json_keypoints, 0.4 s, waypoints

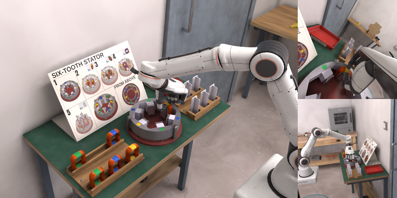R 626 80 64, 1 -4 -100, 1 -100 4, 4, tips 24 48 154, 26 84 156, 9 62 91, -14 58 81, -31 59 73. Base. Camera -102 924 961, 56 -56 -61, -68 -73 4
{"arm": {"points": [625.1, 84.2, 183.9, 625.8, 91.8, 63.5, 626.1, 68.0, 64.4], "thumb": [24.2, 47.7, 153.5], "index": [25.5, 83.5, 156.2], "middle": [9.3, 62.0, 90.9], "ring": [-13.7, 58.3, 81.1], "little": [-30.6, 59.1, 73.3]}, "base": [0.0, 0.0, 0.000]}

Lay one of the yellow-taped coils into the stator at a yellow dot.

{"arm": {"points": [625.1, 82.5, 184.6, 625.7, 90.6, 64.3, 626.0, 65.4, 65.2], "thumb": [24.4, 46.3, 153.8], "index": [25.6, 84.4, 156.3], "middle": [9.3, 63.0, 89.8], "ring": [-13.9, 58.5, 80.9], "little": [-30.1, 59.1, 73.2]}, "base": [0.0, -0.1, -0.001]}
